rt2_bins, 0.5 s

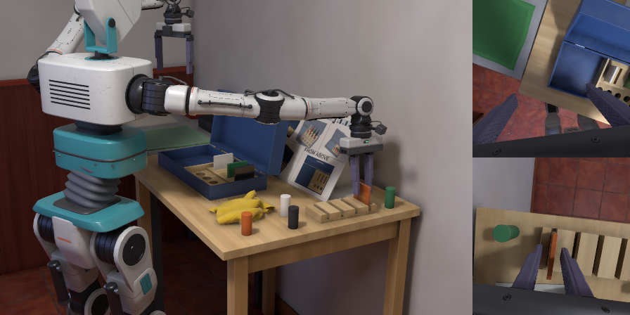R 447 -706 65, -8 -13 -99, -85 52 0, 34. L 503 75 357, 0 0 -100, 0 -100 0, 128. Base. Camera -1256 -1378 744, 79 53 -31, 56 -83 0

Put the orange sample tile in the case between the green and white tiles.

0 128 128 128 128 128 128 247 128 128 128 128 128 128 0 128 128 128
